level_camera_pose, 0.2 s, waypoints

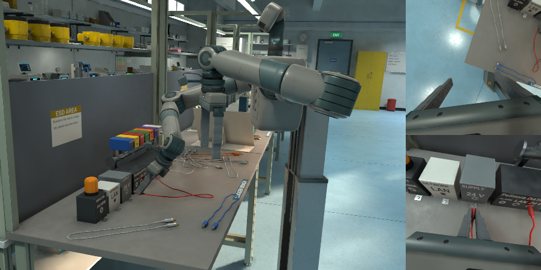R -245 554 1450, -56 82 15, 27 0 96, 13. L 30 257 1034, 0 100 0, -22 0 97, 128. Base. Camera 1405, 1 21 98, 100 -4 0
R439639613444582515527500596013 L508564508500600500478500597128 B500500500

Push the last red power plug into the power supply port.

R431639615444582515527500596000 L507564508500600500479500598128
